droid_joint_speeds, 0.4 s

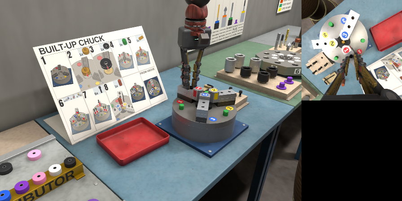R joints -26 13 32 94 0 40 45, 519 240 152, 0 0 -100, 32 95 0, 17. Torso joints 205. Camera -93 780 507, 75 -47 -47, -53 -85 1

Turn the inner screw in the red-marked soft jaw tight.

[-0.01, 0.01, 0.00, -0.01, -0.01, 0.01, -1.11, 0.93, 0.000]
